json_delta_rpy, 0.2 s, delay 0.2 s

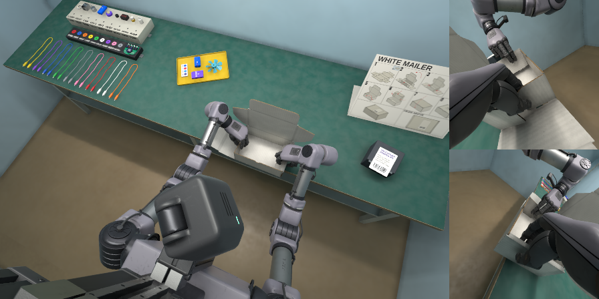R 559 -125 68, 0 7 -100, 4 100 7, 24, tips 15 30 124, 22 69 126, 5 70 126, -11 40 66, -27 38 60. L 578 97 43, -16 -19 -97, 7 98 -20, 0, tips 16 -38 124, 21 -51 126, 5 -51 126, -12 -42 58, -28 -40 50. Base. Camera 170 -109 1109, 31 23 -92, 39 -92 -10

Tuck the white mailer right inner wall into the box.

{"right": {"position": {"x": 0.8, "y": -0.4, "z": -1.0}, "grip": 0.19, "thumb": {"thumb_x": 0.1, "thumb_y": 2.4, "thumb_z": 0.0}}}
